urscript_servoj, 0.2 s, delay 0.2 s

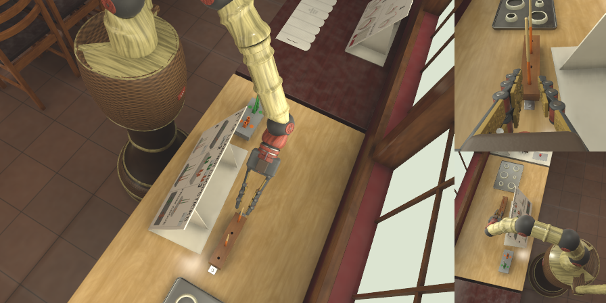R joints 13 32 48 70 104 -53 -40, 602 -354 104, -4 -78 -62, -100 5 1, 24. Torso joints 354. Base. Camera 607 -677 1021, -12 46 -88, 92 38 7
servoj([0.2307, 0.5635, 0.8294, 1.2134, 1.8175, -0.9234, -0.6902])
rq_move(209)
set_torso([0.354])
set_base([0.000, 0.000, 0.0000])

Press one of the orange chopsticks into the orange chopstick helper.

servoj([0.2732, 0.6147, 0.8335, 1.1698, 1.7630, -0.8990, -0.6606])
rq_move(226)
set_base([0.000, 0.000, 0.0002])
